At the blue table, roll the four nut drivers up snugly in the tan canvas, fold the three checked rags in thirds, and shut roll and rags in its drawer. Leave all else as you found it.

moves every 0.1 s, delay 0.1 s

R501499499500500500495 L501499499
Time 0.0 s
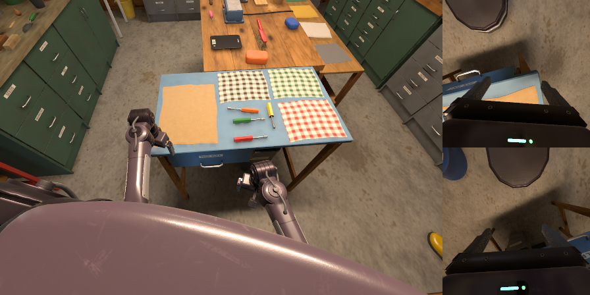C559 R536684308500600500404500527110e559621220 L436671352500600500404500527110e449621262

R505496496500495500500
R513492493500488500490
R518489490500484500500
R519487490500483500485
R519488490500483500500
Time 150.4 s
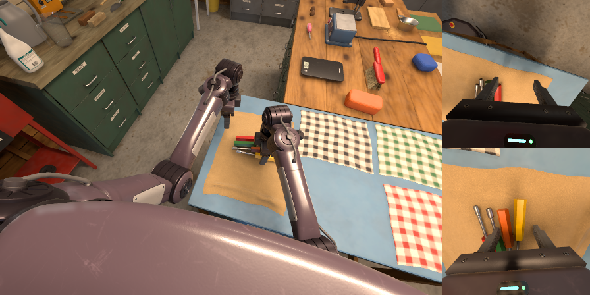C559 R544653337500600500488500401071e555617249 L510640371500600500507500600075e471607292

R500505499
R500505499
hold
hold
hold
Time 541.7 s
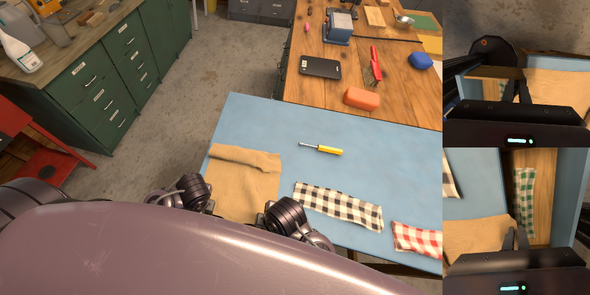C558 R537654270500600501472501404008e566610185 L487654284500600501528499596008e427608219

R499500498 Le511500493
R500500499500500500497e495500499 Le511500494
Re486500498
Re480500498
Re477500498
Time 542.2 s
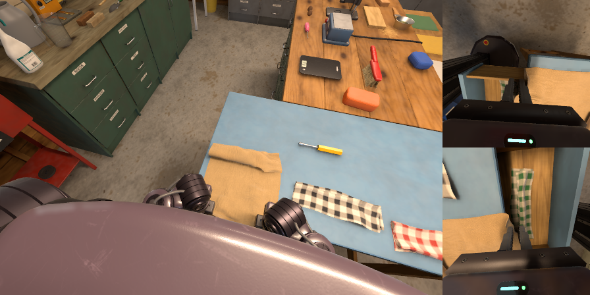C558 R537655269500600500472500404013e562610185 L487654284500600500528500596010e432608216

Re476499499
Re476499501
R500499499500500500515e479499501 L500499499500500500515
R499497496e488498499 L499497496
R499495495 L499496495
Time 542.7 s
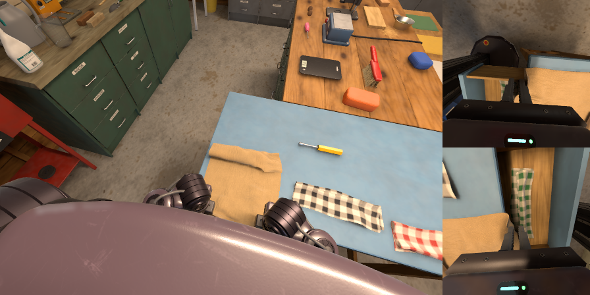C558 R537654269500600500472500404010e550610184 L487654284500600500528500596010e432608216

L499497496
hold
hold
hold
L500500500
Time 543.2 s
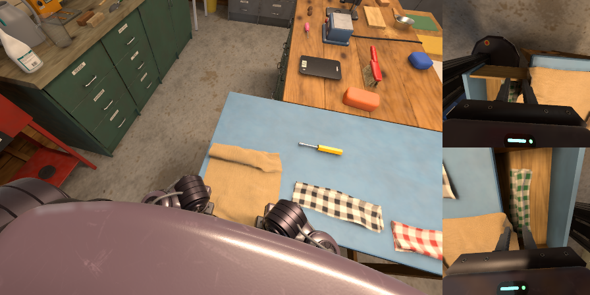C558 R537653268500600500472500404025e549609184 L487653282500600500528500596025e431607215

hold
hold
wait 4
R502495507500500500503 L503495507500500500503
R504490515500500500507 L505489515501500500507
R506488522501500500500 L507488522502500499500
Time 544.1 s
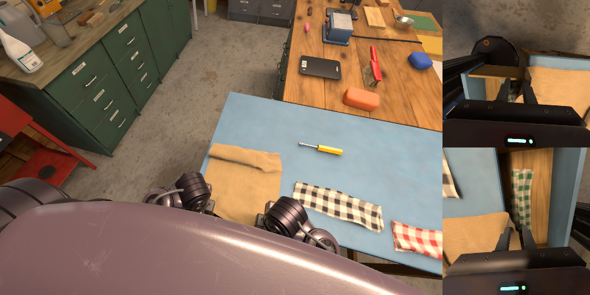C558 R538652271500600500472500404025e548610185 L488652285500600500528500596025e433608216

R508488526503500499511 L508489526503500499511
R509488531505500499500 L509489531505500499500
R510489534506500498503 L510489534506500499503
R509490535507500498500 L511490535507500498500
R507491536506500498500 L511490536506500498500e518511526
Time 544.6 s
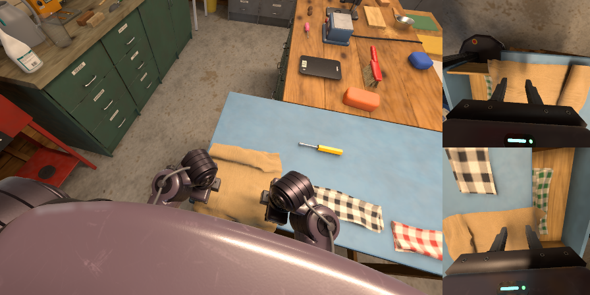C558 R542645287502600508472508404039e543615198 L493645301502600508528492596039e444615225

R503492538 L512491536e525510529
R500493540501500500503 L514493535501500500503e528508533
R497495541500500501500e508507543 L515495535500500500500e526506536
R495496541498500500500e514505544 L516496535498500500500
R494496540498500500500e512501544 L517496534498500501500
